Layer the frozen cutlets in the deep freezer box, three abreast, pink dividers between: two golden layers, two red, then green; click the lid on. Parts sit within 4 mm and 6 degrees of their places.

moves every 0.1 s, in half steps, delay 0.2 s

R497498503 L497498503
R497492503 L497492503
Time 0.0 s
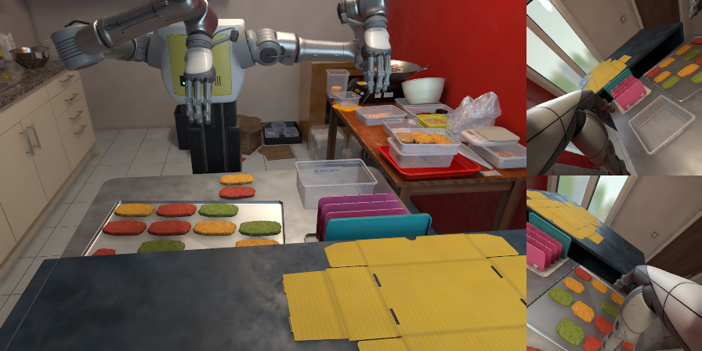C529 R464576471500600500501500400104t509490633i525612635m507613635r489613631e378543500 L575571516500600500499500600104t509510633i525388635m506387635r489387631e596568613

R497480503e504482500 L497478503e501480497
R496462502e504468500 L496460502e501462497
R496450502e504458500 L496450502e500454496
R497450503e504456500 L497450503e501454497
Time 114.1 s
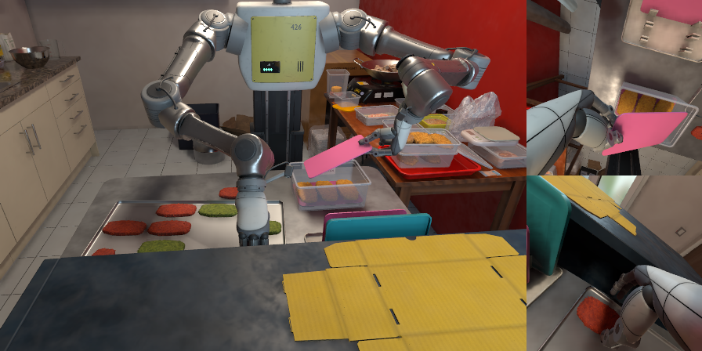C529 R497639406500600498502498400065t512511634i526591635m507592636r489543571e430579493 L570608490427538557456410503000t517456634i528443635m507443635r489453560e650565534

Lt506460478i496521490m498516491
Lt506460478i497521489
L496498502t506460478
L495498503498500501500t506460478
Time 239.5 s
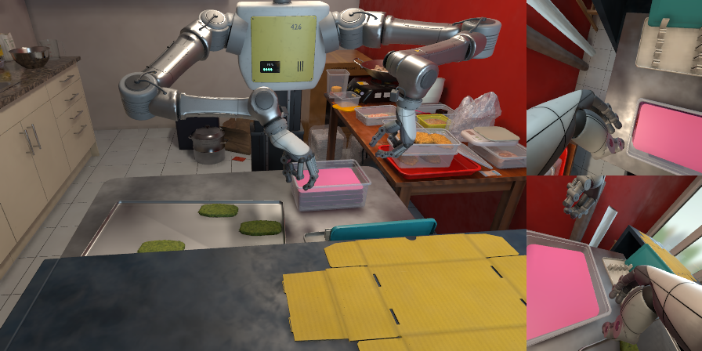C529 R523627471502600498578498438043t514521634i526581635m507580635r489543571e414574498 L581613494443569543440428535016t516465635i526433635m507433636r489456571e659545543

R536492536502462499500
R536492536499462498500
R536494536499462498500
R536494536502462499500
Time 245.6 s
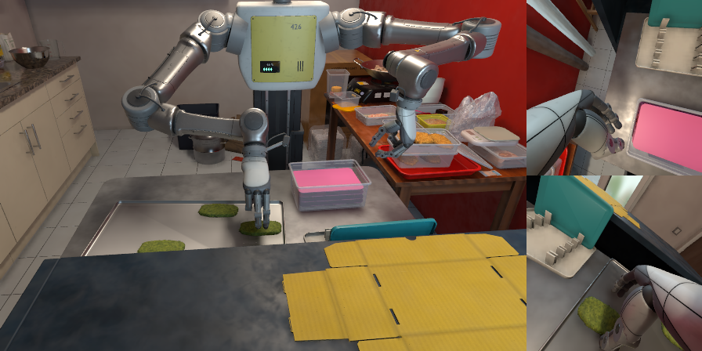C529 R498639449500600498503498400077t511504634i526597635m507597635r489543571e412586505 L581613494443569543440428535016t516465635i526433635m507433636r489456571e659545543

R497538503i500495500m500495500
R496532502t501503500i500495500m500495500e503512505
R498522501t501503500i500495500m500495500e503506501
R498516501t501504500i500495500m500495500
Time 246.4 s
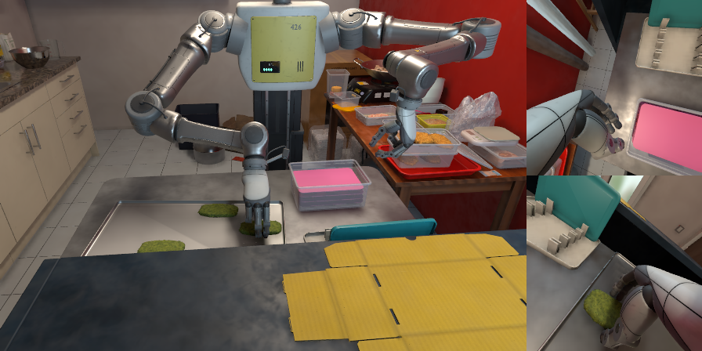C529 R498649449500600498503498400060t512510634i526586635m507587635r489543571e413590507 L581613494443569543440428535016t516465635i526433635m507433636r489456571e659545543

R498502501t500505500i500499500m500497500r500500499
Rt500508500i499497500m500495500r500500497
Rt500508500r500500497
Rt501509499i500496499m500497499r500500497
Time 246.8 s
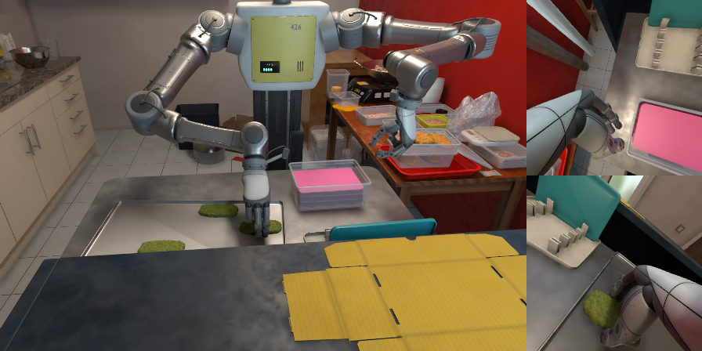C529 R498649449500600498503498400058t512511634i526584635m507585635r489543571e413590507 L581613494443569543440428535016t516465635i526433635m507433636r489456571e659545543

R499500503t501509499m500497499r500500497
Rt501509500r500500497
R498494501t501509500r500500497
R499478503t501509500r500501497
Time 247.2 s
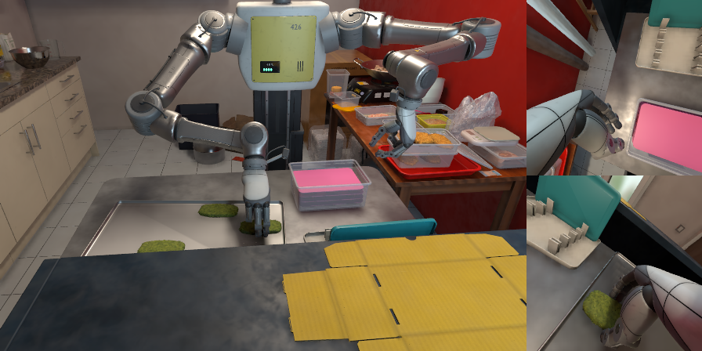C529 R498649449500600498503498400056t512511634i526583635m507584635r489543567e413590507 L581613494443569543440428535016t516465635i526433635m507433636r489456571e659545543

R499458503499498498500
R502440508500494500500 L497498503
R503432512500492500500t500509499i499496500m499496499r500501499e491462484
R507436519500486500500e489460485
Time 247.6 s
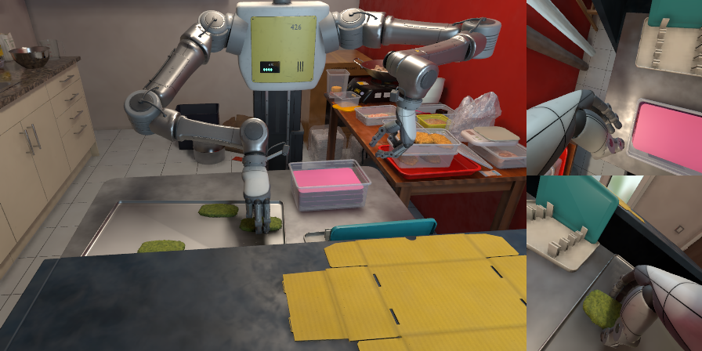C529 R498645449500600498504498400056t512512634i526584635m507584635r489544563e412589506 L581613494443569543440428535016t516465635i526433635m507433636r489456571e659545543

R509444524500482500500e487466491
R512456532500476500500e487472495
R517462536500470500500t500508500
R520468544500466500500
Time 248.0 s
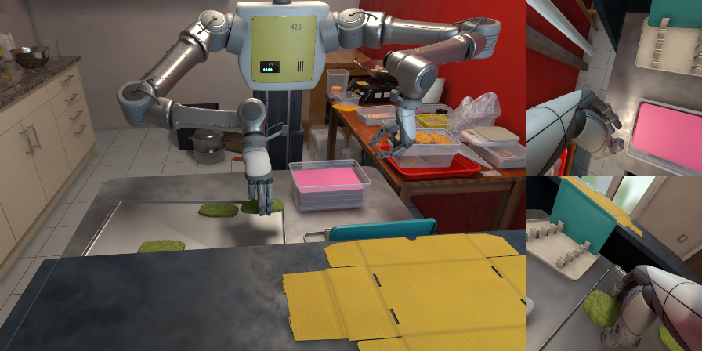C529 R499632452501600498513498401056t512512634i525584635m506584635r489545562e409582504 L581613494443569543440428535016t516465635i526433635m507433636r489456571e659545543

R523470545500462500500t500508500
R529472544500462500500t500509500
R533476542502462499500t500509500
R536484540502462499500t500509500
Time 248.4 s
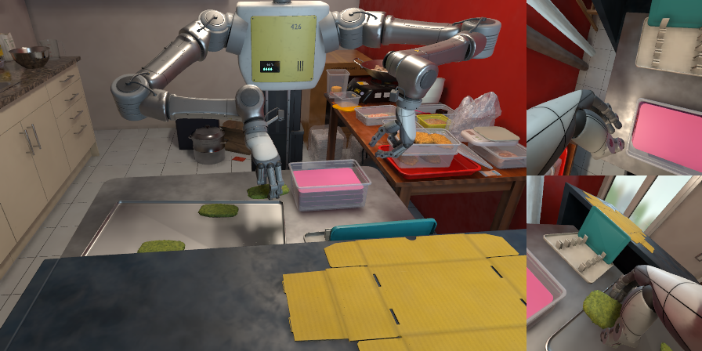C529 R504625460501600497536497407056t512512634i525584635m506584635r489545562e406577504 L581613494443569543440428535016t516465635i526433635m507433636r489456571e659545543

R539488537500460500500t500508499e509476485
R545492534500460500500t500508499
R548496533502462499500t500508499m501496499
R550498532501462497500t499509500
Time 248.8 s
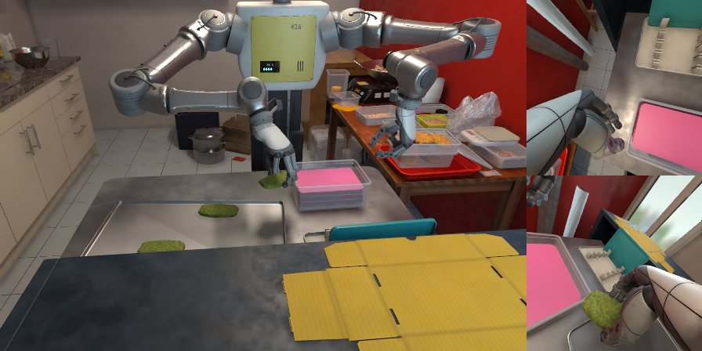C529 R512622468501600498560497420056t512512634i525584635m506584635r489545562e407573502 L581613494443569543440428535016t516465635i526433635m507433636r489456571e659545543

R552500531501462497500t499509500
R552502531500462500500t499509500
R552500531500462500500t499509499
R550500532500460500500t499509499
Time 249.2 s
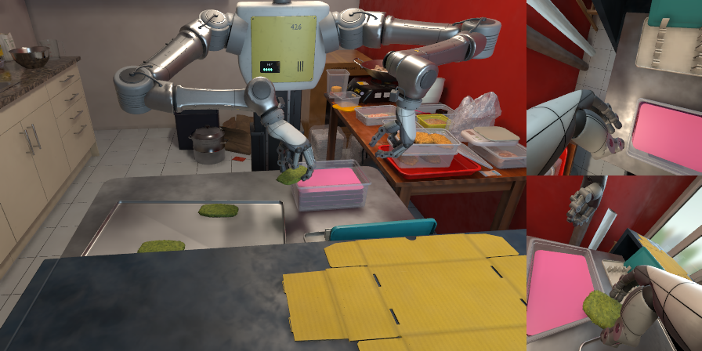C529 R522622475502600498580498440056t512512634i525584635m507584635r489545562e412570498 L581613494443569543440428535016t516465635i526433635m507433636r489456571e659545543

R550500532501462497500t499508499
R550500532501462497500t499508500
R550500532500462500500t499509500
R549498530500462500500t499509500
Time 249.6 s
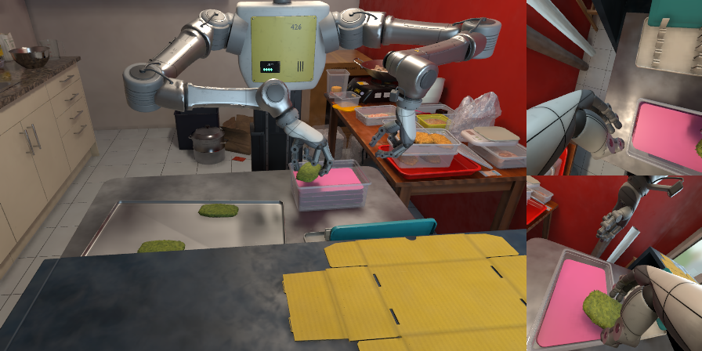C529 R533623481502600499594498465056t512512634i526584635m507584635r489545562e420567493 L581613494443569543440428535016t516465635i526433635m507433636r489456571e659545543

R550498532500462500500t499509499e553464476
R544498528500466500500t499509499e550466479
R538500524500472500500t499508499e545472484
R529500520501478497500t499508499m499496500e539480489
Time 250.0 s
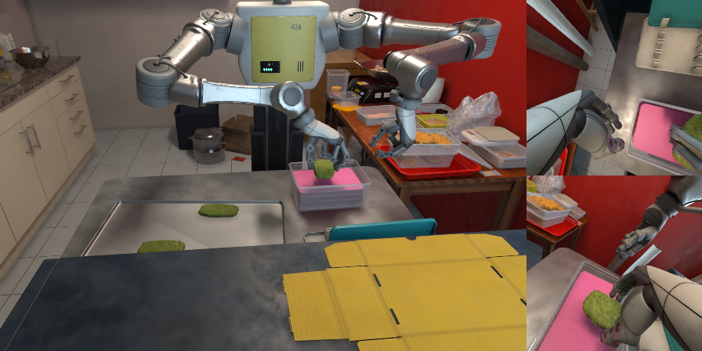C529 R543623486502600500599498489056t512512634i526584635m507584635r489545562e431562488 L581613494443570543440428535016t516465635i526433635m507433636r489456571e659545543

R520498515501484497500t499509499
R509498509500490500500t499509500i500496500
R505498506t499508500
R502498504500498500500t499508500m500496499
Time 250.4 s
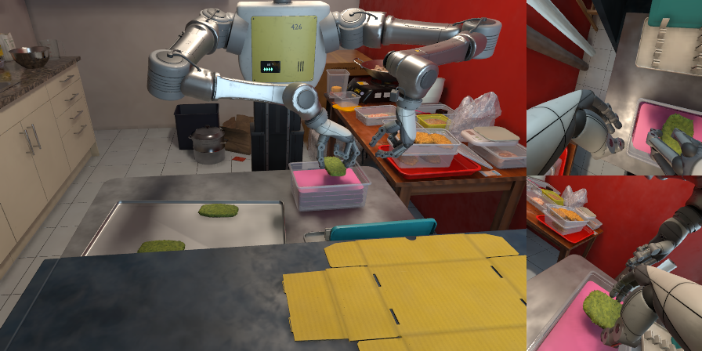C529 R551623491502600500600498508056t512512634i525584635m507584635r489545562e439557485 L581613494443569543440428535016t516465635i526433635m507433636r489456571e659545543

Rt499509499
Rt499509499
Rt499509499
R497500503t499508499
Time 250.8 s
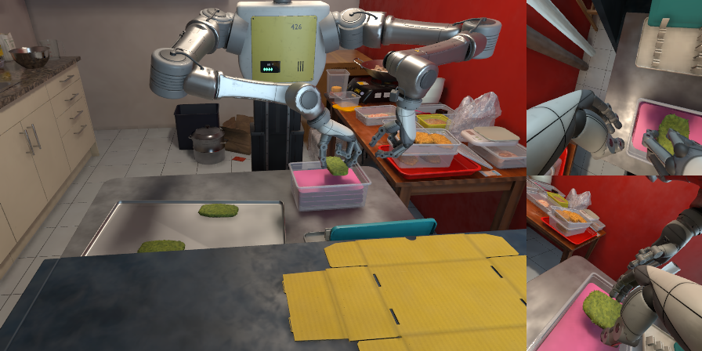C529 R552623491502600500599498512056t512512634i526584636m507584636r489545562e440556485 L581613494443569543440428535016t516465635i526433635m507433636r489456571e659545543

R498514505t499508499
R498532505t499509499
R497538503t499509499
R497534503t499508499
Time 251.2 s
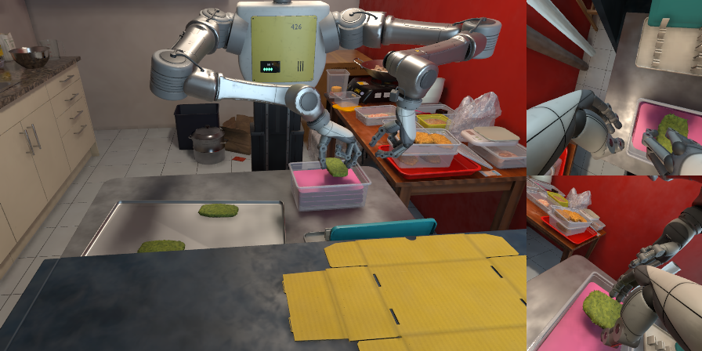C529 R552626492502600500599498512056t512512634i526584636m507584636r489545562e440557485 L581613494443569543440428535016t516465635i526433635m507433636r489456571e659545543

R497528503t499508500
R497522503t499508500
Rt499509500
R499502503t499509499
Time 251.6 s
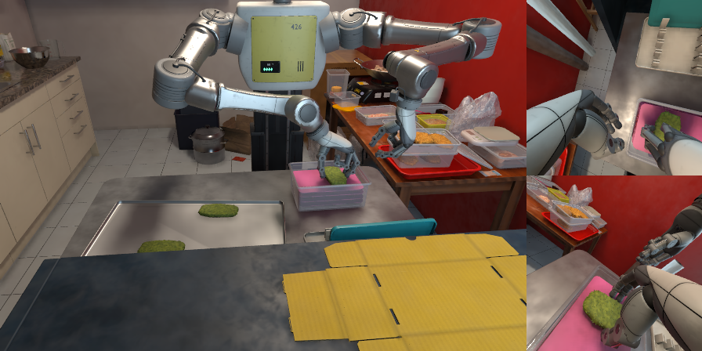C529 R552633492502600500599498512056t512512634i526584636m507584636r489545562e441563486 L581613494443569543440428535016t516465635i526433635m507433636r489456571e659545543

Rt499509499
Rt498508499
Rt499506500i500497500m500497500
R496496502499500498500t500502500i500499500m500499500
R496494502501500497500t500499500i500501500m500501500
R496494502500500496500
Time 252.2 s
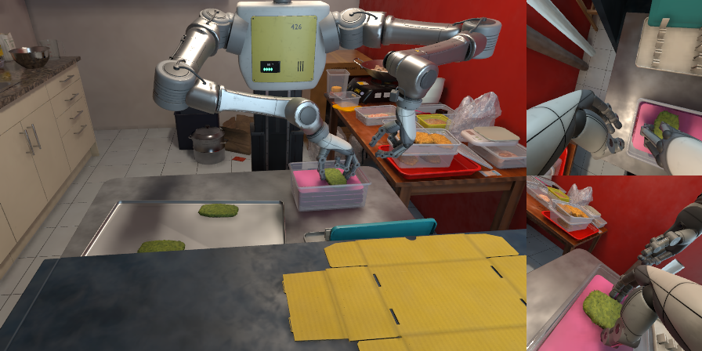C529 R552634492502600500599498512056t512512634i526584636m507584636r489545562e441564486 L581613494443569543440428535016t516465635i526433635m507433636r489456571e659545543

R496496502499500494500i500501500m500501500
R497498503500500496500t500499500i500502500m500502500
R497498503t499496500i500507500m500507500r500499504
Rt500498500r500499506
